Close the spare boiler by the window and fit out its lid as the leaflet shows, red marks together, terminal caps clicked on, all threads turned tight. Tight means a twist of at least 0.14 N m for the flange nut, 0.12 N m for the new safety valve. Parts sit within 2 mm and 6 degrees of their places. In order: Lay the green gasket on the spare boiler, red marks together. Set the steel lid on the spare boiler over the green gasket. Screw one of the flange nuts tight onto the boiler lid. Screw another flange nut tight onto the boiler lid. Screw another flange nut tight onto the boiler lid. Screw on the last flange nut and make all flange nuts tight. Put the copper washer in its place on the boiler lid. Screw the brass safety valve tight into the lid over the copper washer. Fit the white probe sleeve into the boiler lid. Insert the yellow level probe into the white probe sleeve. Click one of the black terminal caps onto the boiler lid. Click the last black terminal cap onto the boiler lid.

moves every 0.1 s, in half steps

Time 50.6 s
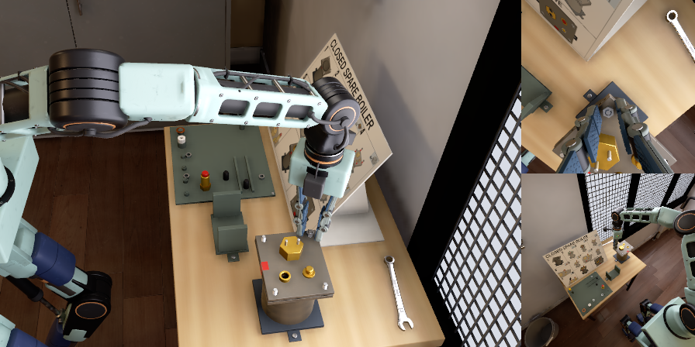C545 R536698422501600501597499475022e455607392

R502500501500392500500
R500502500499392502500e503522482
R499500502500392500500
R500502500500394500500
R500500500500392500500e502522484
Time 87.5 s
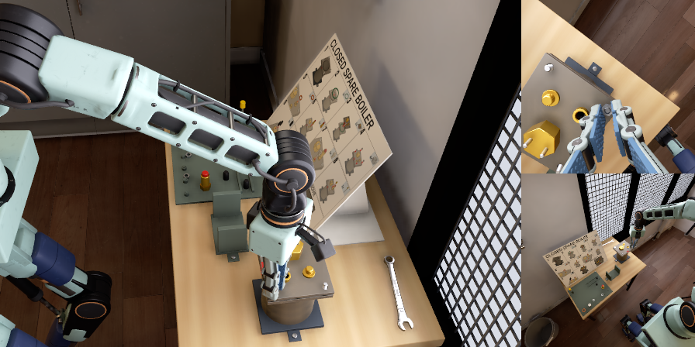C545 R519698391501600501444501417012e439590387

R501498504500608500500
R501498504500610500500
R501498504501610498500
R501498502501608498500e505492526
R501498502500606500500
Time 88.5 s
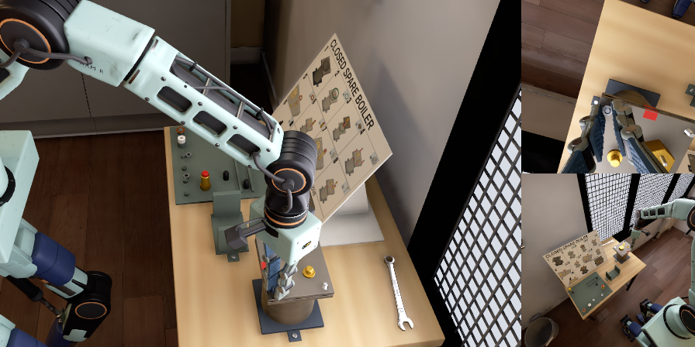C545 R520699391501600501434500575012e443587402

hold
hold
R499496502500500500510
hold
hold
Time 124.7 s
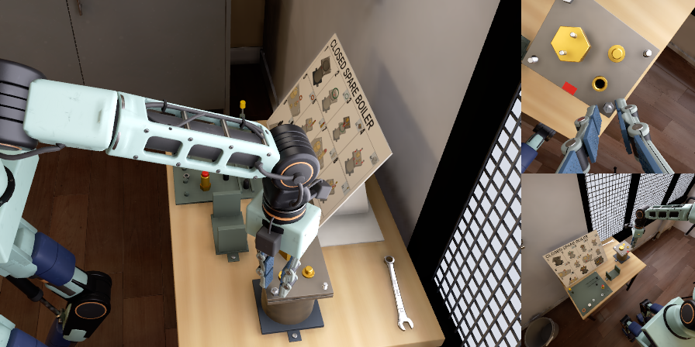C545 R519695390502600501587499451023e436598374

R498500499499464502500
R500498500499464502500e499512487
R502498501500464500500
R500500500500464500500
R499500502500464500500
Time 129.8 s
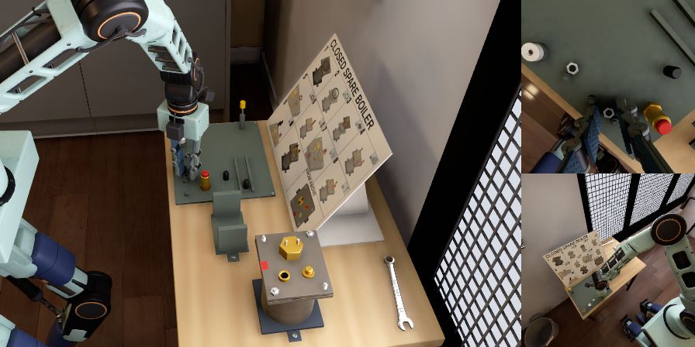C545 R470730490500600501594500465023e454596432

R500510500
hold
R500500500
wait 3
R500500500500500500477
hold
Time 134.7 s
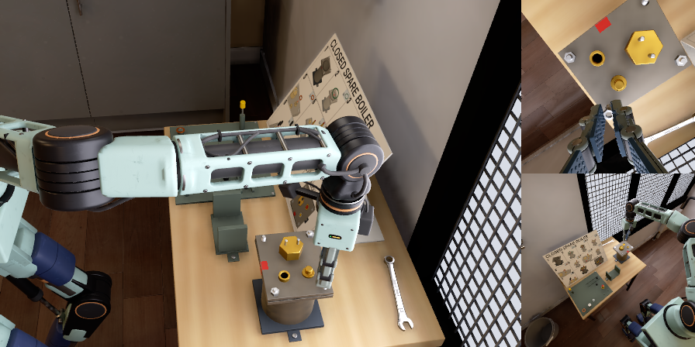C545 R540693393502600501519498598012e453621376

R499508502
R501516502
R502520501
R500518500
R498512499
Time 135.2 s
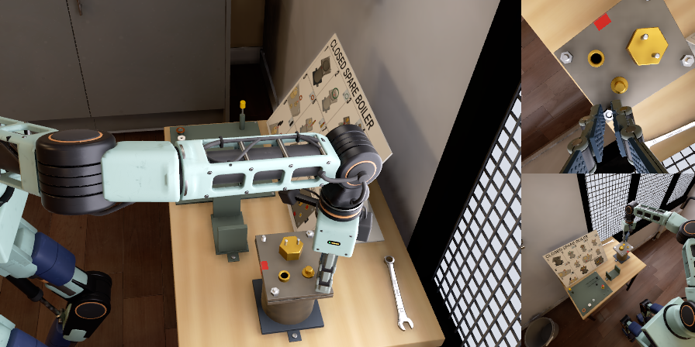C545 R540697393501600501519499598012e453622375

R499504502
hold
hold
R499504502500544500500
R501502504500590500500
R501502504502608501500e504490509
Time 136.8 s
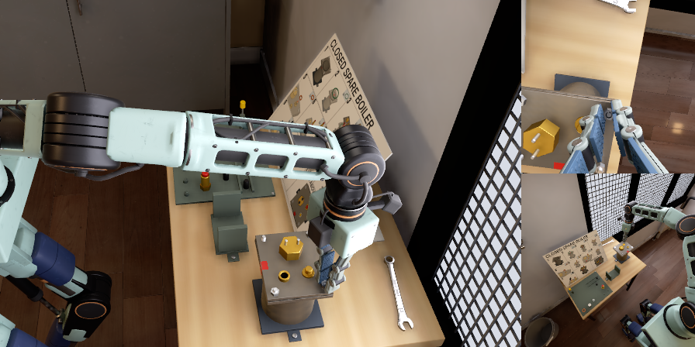C545 R542697394502600501546500411012e455614383

R499502498500608500500
R499502498502608501500
R498502499502610501500
R496502499500610500500
R496502499500610500500e501488513
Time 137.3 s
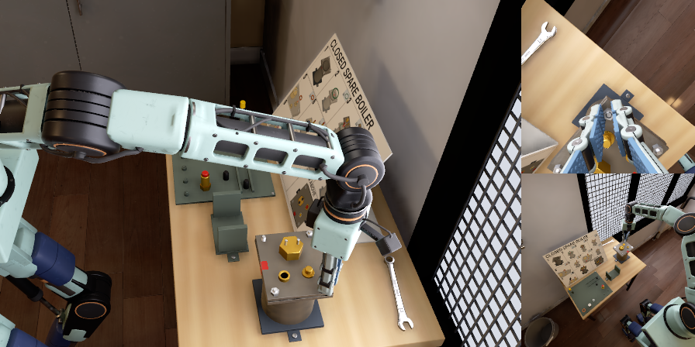C545 R542697393502600501456502410012e455610387

R496502499500608500500
R496502501500608500500
R496502501500608500500
R496502501500608500500e500490515
R495502503502610501500
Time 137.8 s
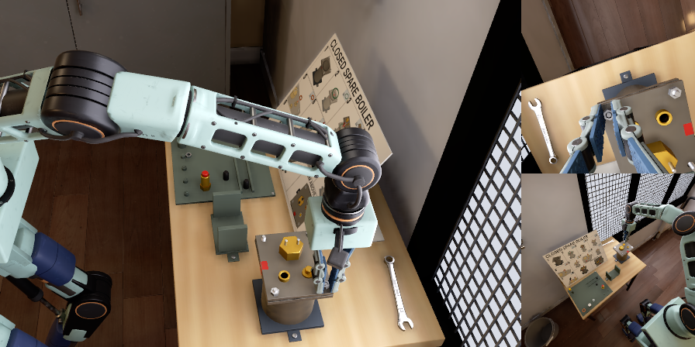C545 R541698393502600501400502500012e455607391

R495502503502610501500
R497500503500608500500
R496500505500602500500
R499500504500566500500e502496509
hold
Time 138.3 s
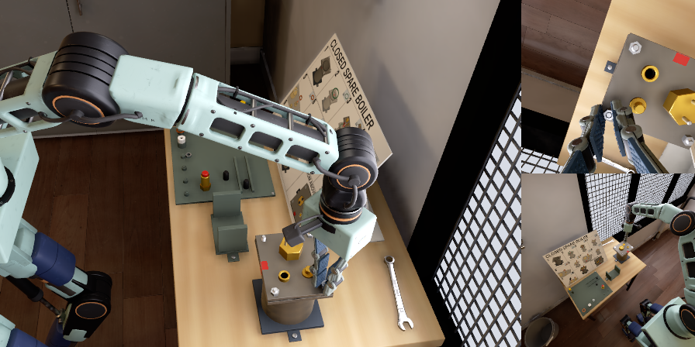C545 R540698393501600501430500572012e455604396

R499500502
hold
R499500502500500500510
hold
hold
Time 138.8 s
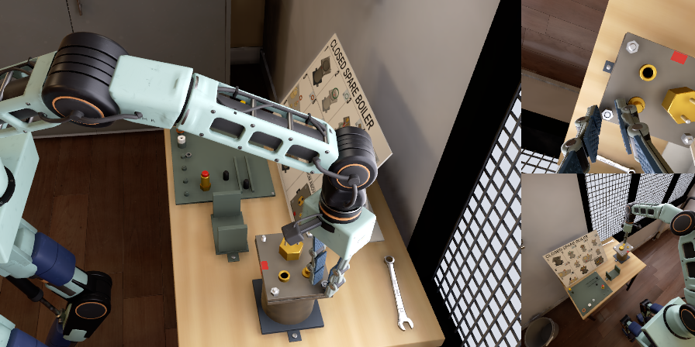C545 R540698394501600501430500572022e455604396

hold
hold
R503502503
R505502504500492500500
R503502503499454502500
R500500500499414502500
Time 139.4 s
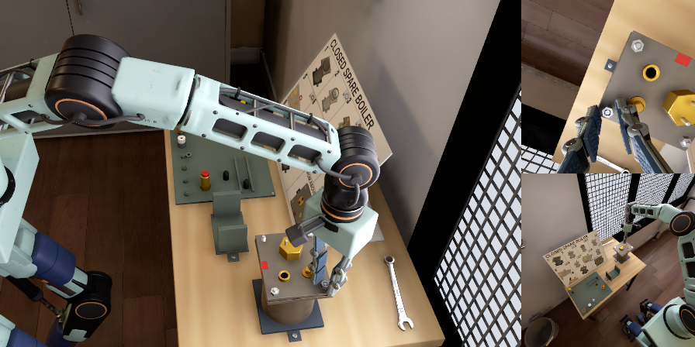C545 R541698394501600501421500561022e456605396

R500500500500398500500
R500498500500394500500
R500498500500394500500e497512474
R500500500502394501500
R501502498502394501500
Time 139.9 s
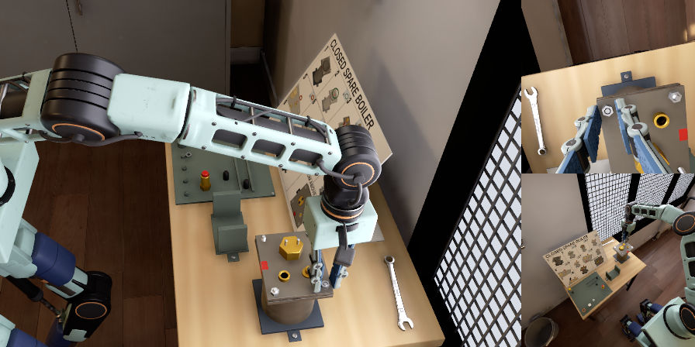C545 R541698394501600502406502467022e455608390

R500500500500394500500
R499500502500394500500
R500500500500394500500e499516479
R501502498500392500500
R500500500500394500500
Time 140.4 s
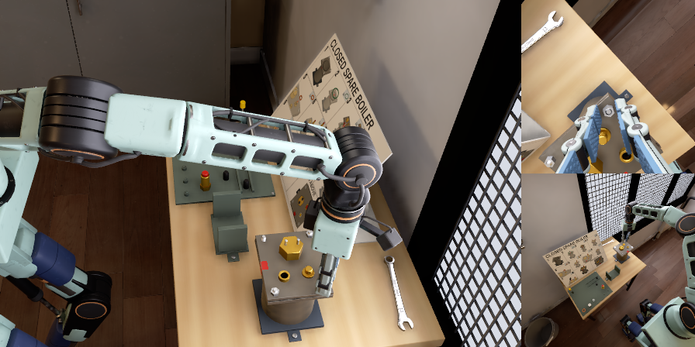C545 R541698394501600502468502405022e454611385

R499500502499394502500
R500500500498392499500e503518482
R500500500500392500500
R501502498500394500500
R502500501500394500500
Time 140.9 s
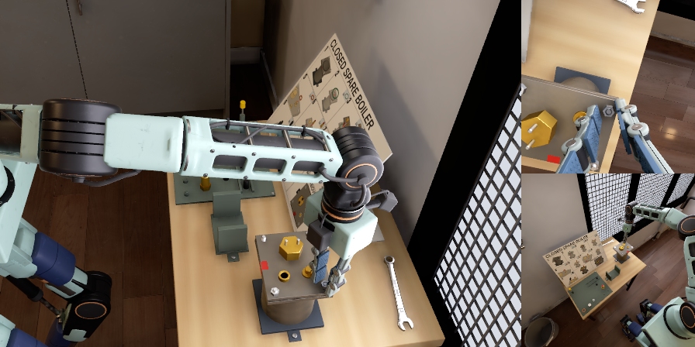C545 R541697394501600502562500422022e454615382

R500500500500392500500
R500500500500394500500e500518485
R500500500500394500500
R500502500500394500500
R500500500500392500500
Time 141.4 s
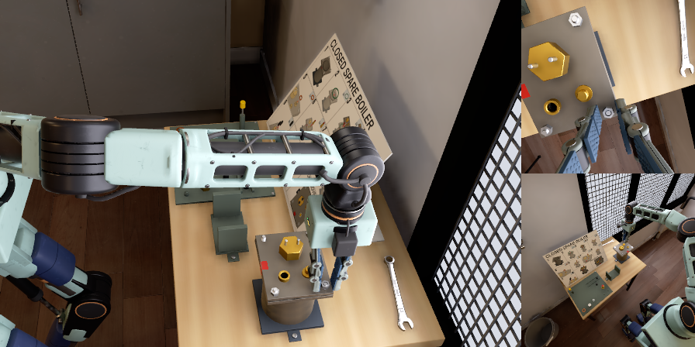C545 R541697394501600502598498521022e454619379

R498502499500392500500e501518488
R500502500500392500500
R500502500500394500500
R499500502500400500500e502512494
R500502500500438500500
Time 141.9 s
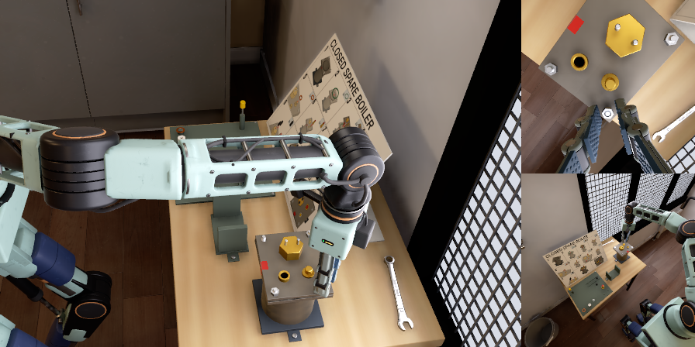C545 R541698394501600502536498593022e454623376

R500502500500478500500
R500500500
hold
R500500500500502500478
hold
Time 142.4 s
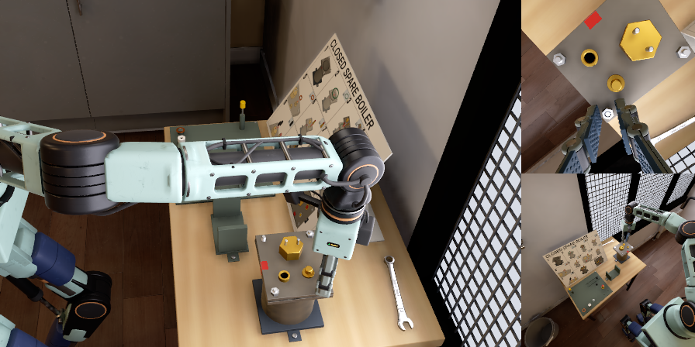C545 R541698393501600502527498596019e454623376

hold
hold
hold
hold
R502498501500506500500
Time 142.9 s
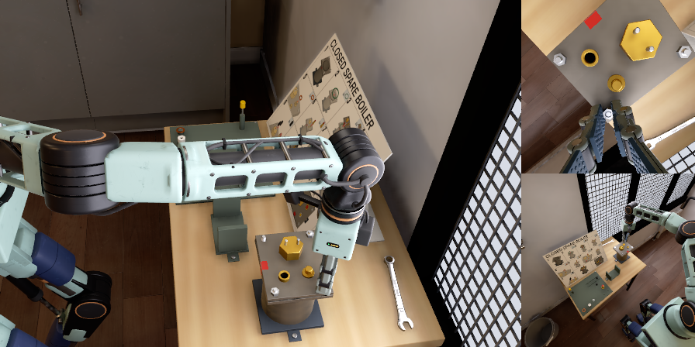C545 R541698393501600501528498596012e454623376

R502498501500544500500
R502498501501584498500e499492502
R502498501501602498500
R502498501500608500500
R502498499498610499500
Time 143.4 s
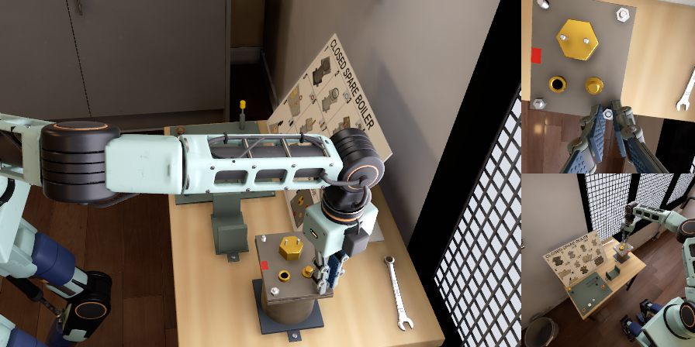C545 R541698394501600502590498545012e454620378

R501498498498606499500e500488508
R501498498500606500500
R501498498500606500500
R501498498498608499500
R499498498498608499500e500486508
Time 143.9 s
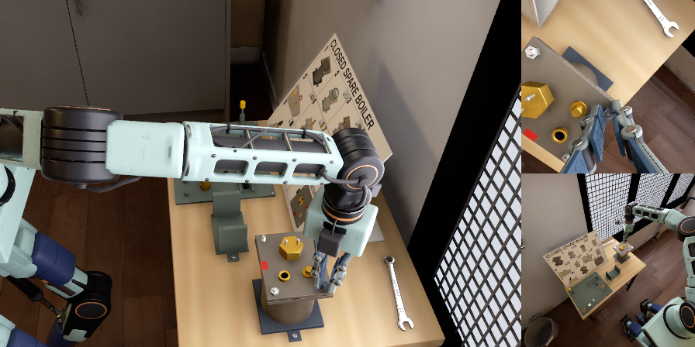C545 R541698394501600502591500458012e454616381

R499498498500608500500
R499498498500606500500
R498498499500608500500
R498498499500606500500e501486513
R498498499500606500500
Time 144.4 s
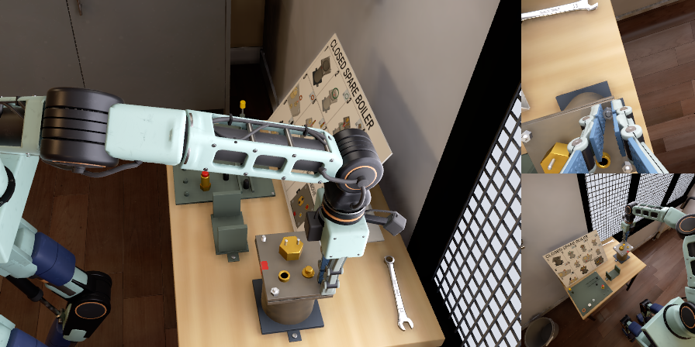C545 R541698394502600502502502400012e454613384

R498498499500606500500
R498498501499606502500
R498498501500606500500e502488515
R498498501500606500500
R498496501500608500500
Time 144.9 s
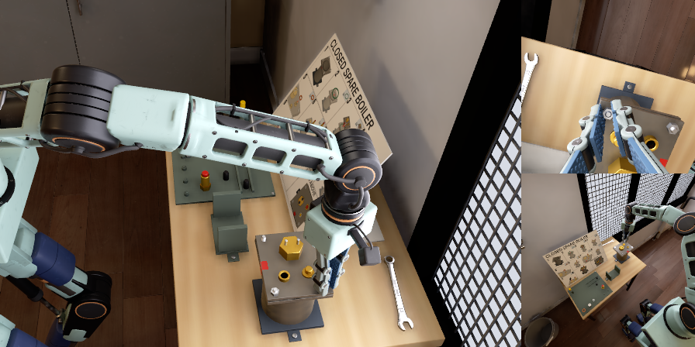C545 R541699393501600501417502444012e455609388

R498496501500608500500
R499496504500608500500e502490517
R499496504500608500500
R499496504500608500500
R499496502500608500500
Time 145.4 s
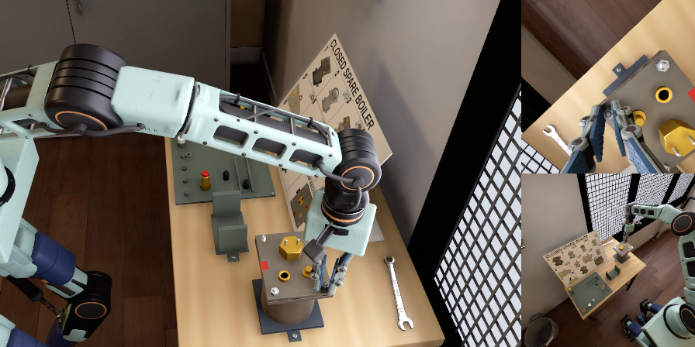C545 R541699393501600501409500541012e456606394

R501496502501600498500
R501496502501560498500
R501496502500522500500e500500500
hold
hold
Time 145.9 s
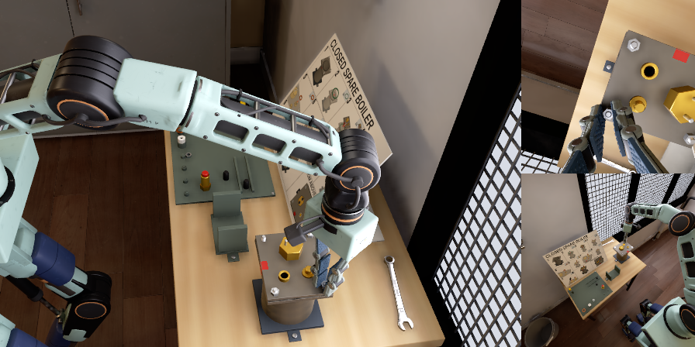C545 R541699394501600501431499572012e456605396

R501496502501498498510
hold
hold
hold
R501502498500492500500
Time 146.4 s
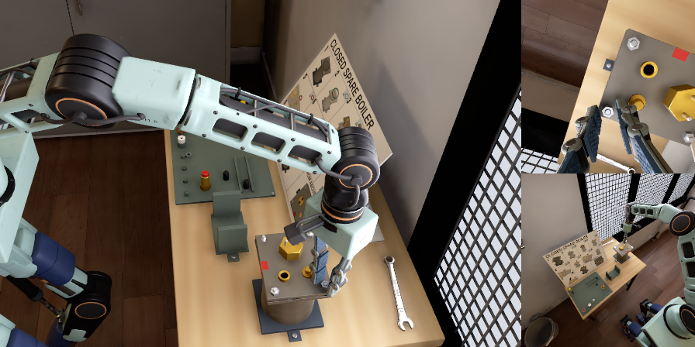C545 R541698394501600501430500571022e456605396

R500500500500456500500
R500500500499416502500
R498500499499396502500
R500498500500394500500e496510476
R500498500500392500500
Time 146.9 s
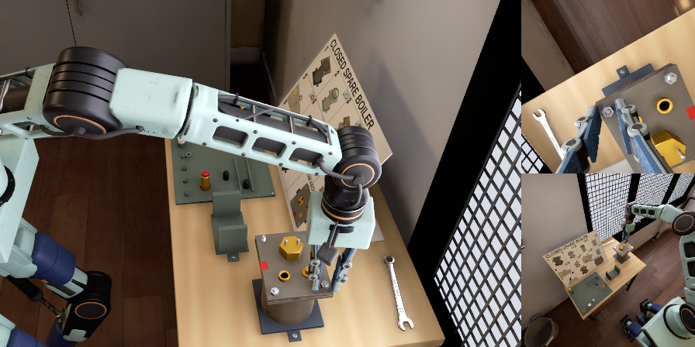C545 R541698394501600501400501497022e455607393

R500500500500392500500
R502502501500394500500
R500500500500394500500e498516477
R500500500500392500500
R498500499499392502500
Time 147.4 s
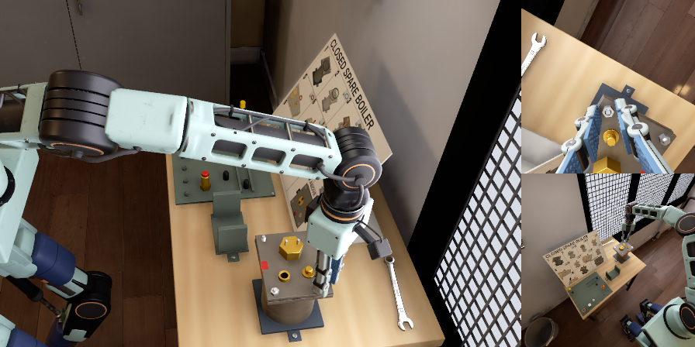C545 R541698394502600501449502414022e454610387

R500500500499392502500
R500500500500392500500e499514481
R500502500500392500500
R500500500500394500500
R500500500499394502500e500518485
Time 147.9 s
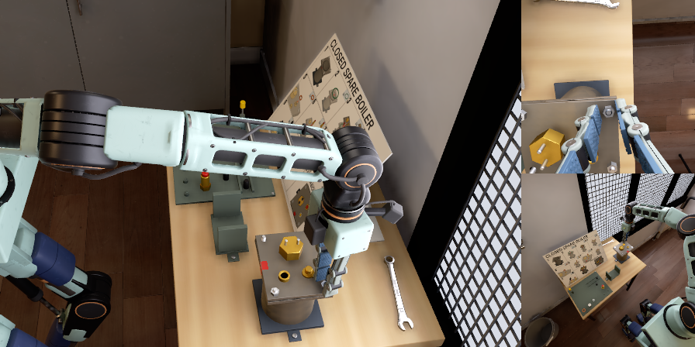C545 R541698394502600501536501407022e454613383

R501500498499392502500
R500500500500392500500
R499502502500392500500
R500500500500392500500e500518485
R500500500500394500500
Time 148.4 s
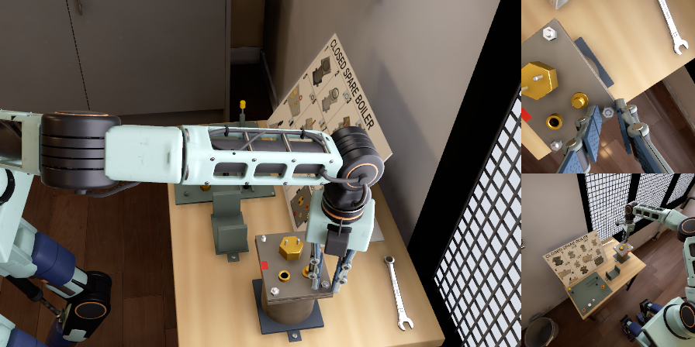C545 R541697393501600501600499491023e454618380

R500502500500396500500
R500500500500394500500
R500500500500392500500e501520488
R500502500500392500500
R500502500500392500500
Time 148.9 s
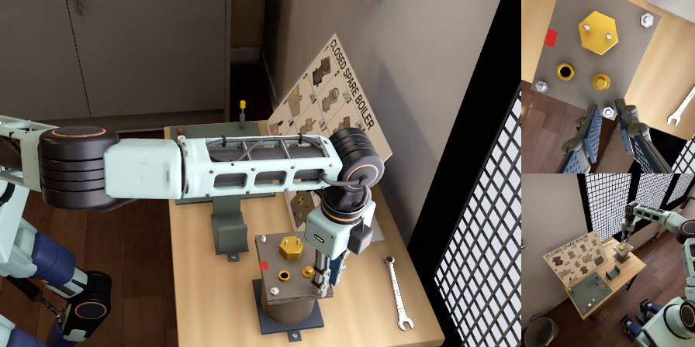C545 R541698393502600502561498579022e454622377

R499502502500398500500
R500502500500438500500
hold
hold
hold
R500498500500500500478
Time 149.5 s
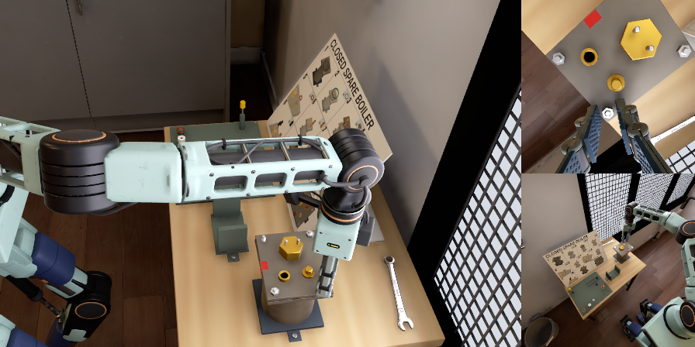C545 R541698393502600502527498596023e454623376

hold
R500500500
hold
hold
hold
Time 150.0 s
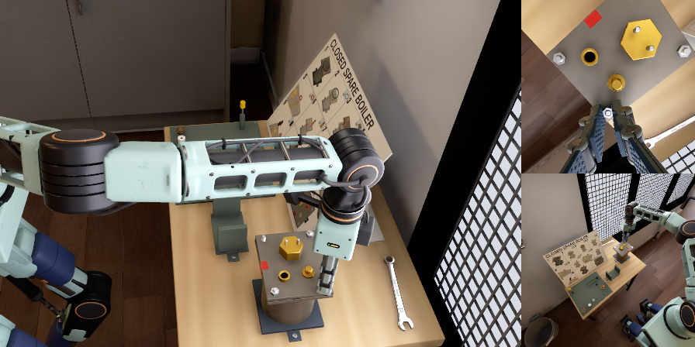C545 R541698393502600502527498596012e454623376

R500500500500524500500e504502501
R500500500500566500500
R500500500500596500500
R500500500500606500500e502490507
R500500500500606500500
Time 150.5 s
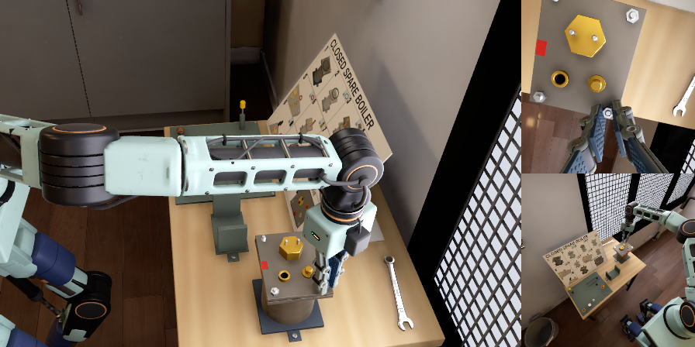C545 R541698393502600502584498553012e454621377

R500500500500606500500
R500500500499606502500e501490511
R500500500499606502500
R500500500500608500500
R500500500500606500500
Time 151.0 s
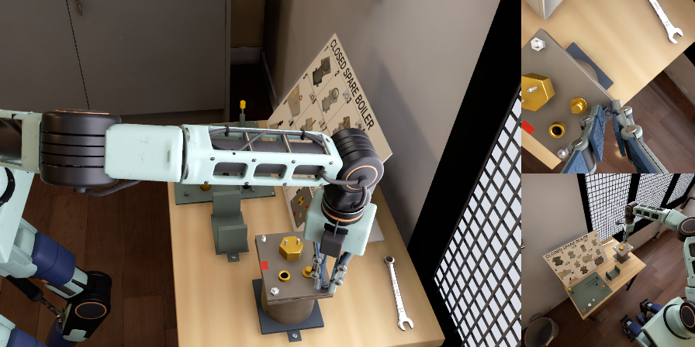C545 R541698393502600502590499457012e454617380

R500500500500606500500e501488511
R500500500500606500500
R500500500500608500500
R498500499500606500500
R500500500500606500500e501488513
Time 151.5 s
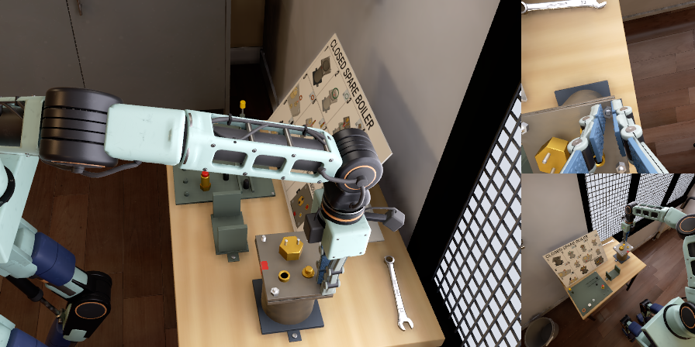C545 R541698394502600502513501401012e454613384

R500500500500606500500
R500500500500608500500
R499500502500608500500e502488515
R499500502500608500500
R499500502500606500500
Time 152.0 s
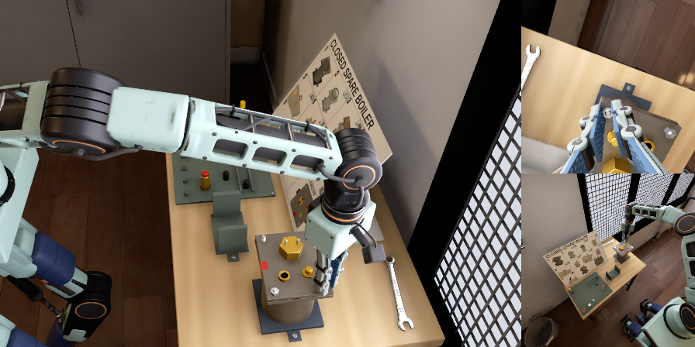C545 R541698394501600501423502437012e455610388

R499500502500606500500
R499500502500606500500e502490515
R499500502500608500500
R499500502500608500500
R499500502500608500500
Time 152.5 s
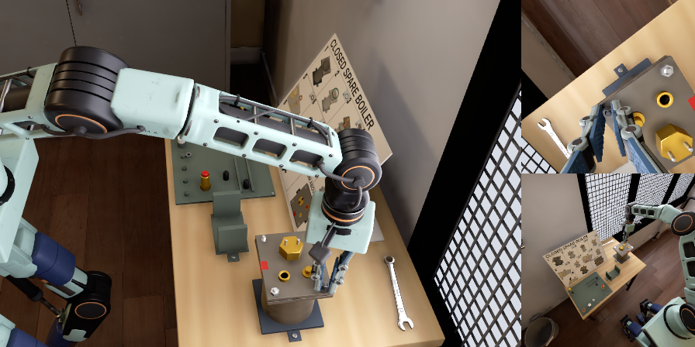C545 R541699394501600501402501521012e456607393

R499500502500608500500e500492516
R499498502500584500500
R499498502500542500500
hold
hold
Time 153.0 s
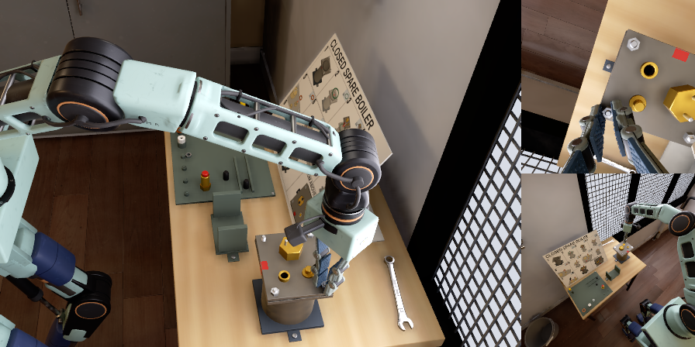C545 R541699394501600502431499572012e456605396

R499498502500498500510
hold
hold
R501500498
R501502498500492500500
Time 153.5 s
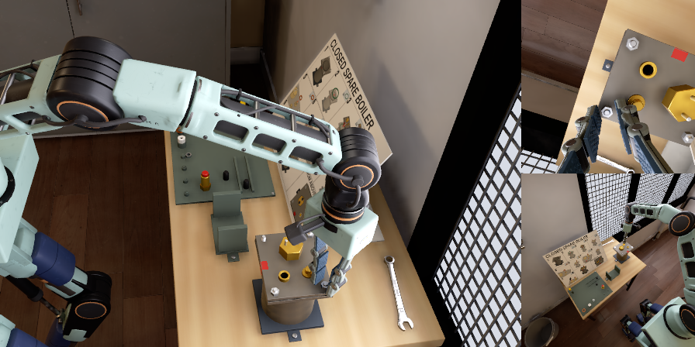C545 R541699394501600502430499571022e456605396

R501500498500456500500
R501498498500416500500
R500498500500396500500
R500500500500394500500e494510476
R500500500500392500500
